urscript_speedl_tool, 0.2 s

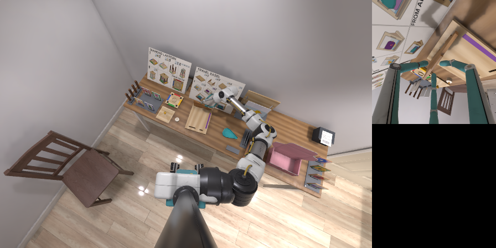R 151 1118 629, -54 82 18, -28 2 -96, 36, tips 0 -25 199, 21 13 199, -21 12 199. Base. Camera 1235, 0 93 36, 100 1 0

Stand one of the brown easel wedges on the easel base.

speedl(in_tool([-0.009, -0.033, -0.005, -0.25, 0.43, 0.12]), a=5)
rq_move(202)
set_thumb([0.000, 0.000, 0.000])
set_index([0.000, 0.000, 0.000])
set_middle([0.000, 0.000, 0.000])
set_base([0.000, 0.000, 0.00])
